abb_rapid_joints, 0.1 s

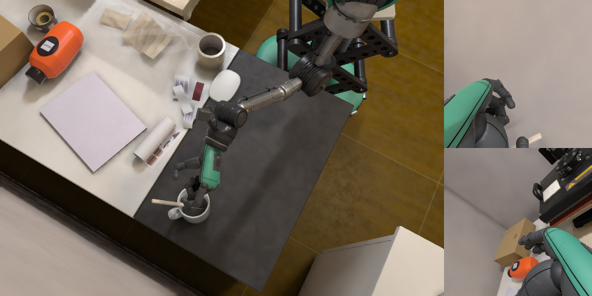R joints 18 25 -27 132 1 -46 119, 521 -27 339, 50 86 -6, 86 -51 -9, 96, tips 15 -12 123, 21 106 124, 4 106 125, -13 107 122, -28 104 102. L joints 17 14 41 105 -25 -54 95, 459 682 244, 79 41 -46, 41 -91 -10, 28, tips 16 -17 107, 16 -77 108, 6 -44 74, -10 -40 66, -22 -40 59. Torso joints 227. Camera 353 864 1143, 0 -31 -95, -100 -6 1
T_ROB_R: MoveAbsJ [17.9,25.1,-26.7,132.3,0.5,-46.0,118.5], vmax, fine, tool0;
T_ROB_R: g_MoveTo 96.0;
T_ROB_R: Set_thumb [14.9,-12.0,123.1];
T_ROB_R: Set_index [21.1,105.6,124.2];
T_ROB_R: Set_middle [3.9,106.3,125.3];
T_ROB_R: Set_ring [-12.6,106.7,121.6];
T_ROB_R: Set_little [-28.1,104.4,102.2];
T_ROB_L: MoveAbsJ [17.3,14.1,41.5,104.8,-25.3,-54.4,94.9], vmax, fine, tool0;
T_ROB_L: g_MoveTo 28.2;
T_ROB_L: Set_thumb [15.9,-17.1,106.5];
T_ROB_L: Set_index [16.3,-77.1,108.0];
T_ROB_L: Set_middle [5.8,-43.6,73.7];
T_ROB_L: Set_ring [-9.8,-40.0,65.8];
T_ROB_L: Set_little [-21.5,-39.5,59.3];
Set_torso [227.3];

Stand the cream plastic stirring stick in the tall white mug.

T_ROB_R: MoveAbsJ [17.8,25.1,-26.7,132.3,0.5,-45.9,118.5], vmax, fine, tool0;
T_ROB_L: MoveAbsJ [17.9,15.5,41.9,109.2,-22.6,-59.4,91.7], vmax, fine, tool0;
T_ROB_L: g_MoveTo 28.5;
T_ROB_L: Set_index [16.3,-77.2,107.9];
T_ROB_L: Set_middle [5.8,-43.6,73.8];
T_ROB_L: Set_ring [-9.8,-40.1,66.1];
T_ROB_L: Set_little [-21.4,-39.6,59.3];
